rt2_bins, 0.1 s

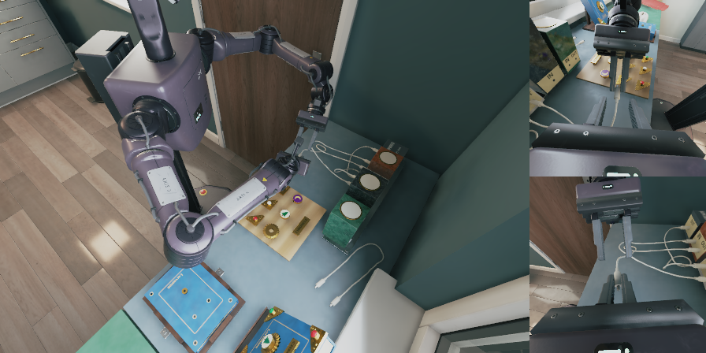R 476 3 110, 22 79 -58, 96 -27 0, 12. L 488 54 127, -21 -79 -57, -97 26 0, 40. Base. Camera 448 -638 835, -9 59 -80, 99 16 0

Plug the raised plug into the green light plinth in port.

0 128 128 128 128 128 128 254 128 127 126 127 129 128 173 128 128 128
